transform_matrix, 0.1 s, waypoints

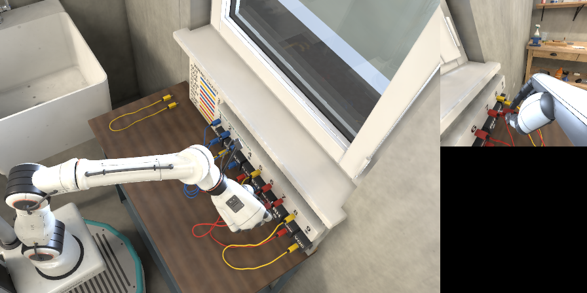R 647 -352 226, 55 0 -83, -1 -100 -1, 0, tips 23 51 175, 23 82 176, 10 64 89, -15 61 79, -31 59 72. Base. Camera 226 -631 1248, 35 43 -83, 83 -56 7
matrix: 0.832 -0.012 0.555 0.647 -0.016 -1.000 0.002 -0.352 0.554 -0.011 -0.832 0.226; gripper: 0.000; thumb: 0.023 0.051 0.175; index: 0.023 0.082 0.176; middle: 0.010 0.064 0.089; ring: -0.015 0.061 0.079; little: -0.031 0.059 0.072
base: 0.000 0.000 0.000

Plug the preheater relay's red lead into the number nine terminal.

matrix: 0.828 0.058 0.557 0.649 0.046 -0.998 0.035 -0.402 0.558 -0.004 -0.830 0.227; thumb: 0.024 0.068 0.170; index: 0.025 0.065 0.170; middle: 0.009 0.064 0.089; little: -0.030 0.059 0.073
